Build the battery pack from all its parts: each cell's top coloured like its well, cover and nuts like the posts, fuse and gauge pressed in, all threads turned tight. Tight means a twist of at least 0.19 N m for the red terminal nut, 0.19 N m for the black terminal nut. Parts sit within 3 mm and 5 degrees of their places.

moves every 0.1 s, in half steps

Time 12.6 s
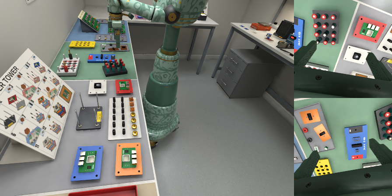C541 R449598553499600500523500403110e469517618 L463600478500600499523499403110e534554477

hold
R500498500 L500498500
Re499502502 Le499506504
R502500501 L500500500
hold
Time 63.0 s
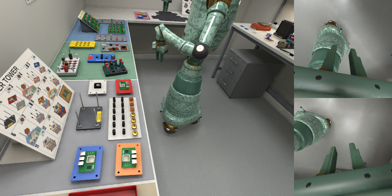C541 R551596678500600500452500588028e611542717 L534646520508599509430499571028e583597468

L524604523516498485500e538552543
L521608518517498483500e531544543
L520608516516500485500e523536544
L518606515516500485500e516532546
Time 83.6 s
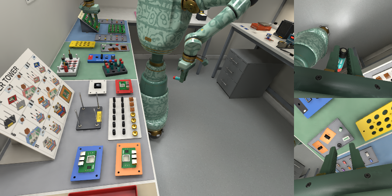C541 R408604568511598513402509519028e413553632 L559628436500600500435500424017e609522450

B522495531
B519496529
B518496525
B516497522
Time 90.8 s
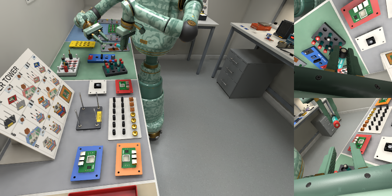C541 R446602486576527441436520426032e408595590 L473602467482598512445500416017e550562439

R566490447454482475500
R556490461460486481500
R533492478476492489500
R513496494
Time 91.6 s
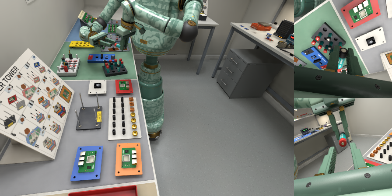C541 R458600476584500446446506416032e419606578 L473602467482598512445500416017e550562439

R541496474
R538498475
R524498485
hold
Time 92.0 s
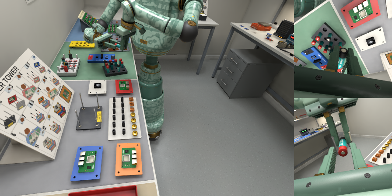C541 R465600471584500445446506416032e422607573 L473602467482598512445500416017e550562439

hold
hold
R500498500500500500477
hold
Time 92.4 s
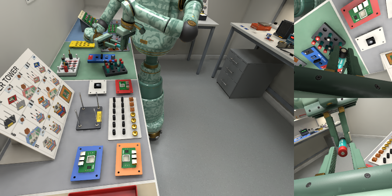C541 R465599471584500445445506416017e422607573 L473602467482598512445500416017e550562439

hold
hold
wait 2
L502500501500500500511
hold
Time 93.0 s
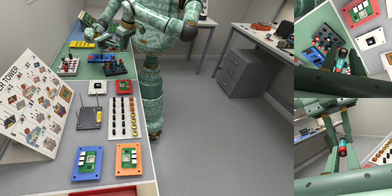C541 R465599471584500445445506416017e422607573 L473602467482598512445500416028e550562439

hold
hold
R486500510499500502500 L501488504
R457502525502500505500 L501466509498498499500
R427508533510500514500 L495474526497496497500
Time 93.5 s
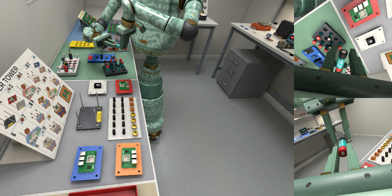C541 R461600473584502445445506417017e419606576 L473599467482598512446500416028e550559439

R404516525521500531500 L481514553496492492500
R394522517529498544500 L469548570495490490500
R389524514531498549500 L465558575495490490500e427522531
R388524515532500552500 L467560575495490490500e426528540
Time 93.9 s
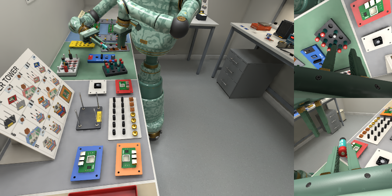C541 R440604478579534449444506417017e404591578 L468606480488599508451501413028e538560443

R390524516532500552500 L469558576494490492500
R388522517531500551500 L468556578494490492500
R383522518531498549500 L466558577494492492500
R383520518533498550500 L468562573494492492500
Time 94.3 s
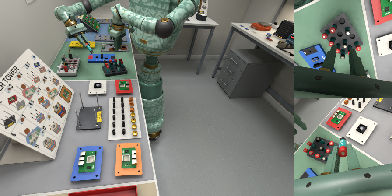C541 R416609481560570462443504418017e395576574 L461619497495600503457501410028e522565453

R385518519533500550500 L470566566494492492500
R385516519532500552500 L479572552496492494500
R385516519531498551500 L489572530499496497500e488552540
R385520519531498551500 L496558511
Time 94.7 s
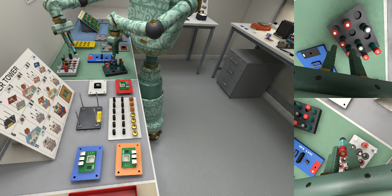C541 R391613485530594481442502419017e391564566 L456634508500600500462500408028e514573465

R388526517531500549500 L499530502
R408538514526500541500
R444558510516498527500
R475558504508498513500
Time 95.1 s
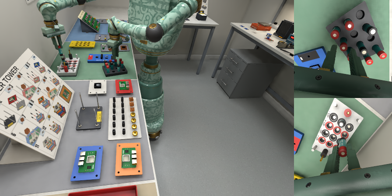C541 R371621489502600499441500419017e392560558 L456637508500600500462500408028e514576466

R496534501
R503508499
hold
hold
